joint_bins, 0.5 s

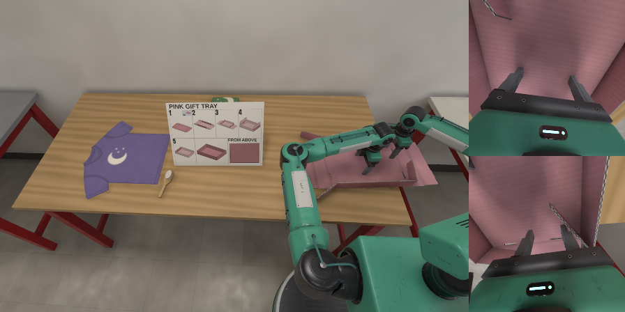R joints 88 37 -87 85 90 -94 -44, 652 -212 834, -6 -1 -100, 100 5 -6, 56. L joints 85 6 -87 80 85 -92 -13, 593 -79 815, 0 0 -100, -100 -6 0, 95. Torso joints 488. Base. Camera -63 437 1777, 58 6 -81, 5 -100 -4

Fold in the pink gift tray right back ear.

128 127 128 126 128 128 128 130 128 128 128 128 128 128 128 222 128 128 128 128
